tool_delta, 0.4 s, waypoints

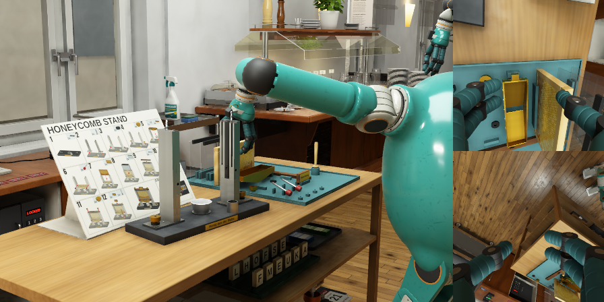R 724 114 2114, -25 95 17, 2 18 -98, 38, tips 0 -28 145, 12 27 147, -12 27 147. L 21 328 1781, -23 96 18, -76 -29 59, 66, tips 0 42 145, 12 -41 146, -12 -41 146. Base. Camera 480, 0 19 98, 100 0 0

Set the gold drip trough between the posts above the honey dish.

R500500500500500500501t500500500i500500500m500500500 L389469540498502495501t500500500i500499500m500499500 B500500500
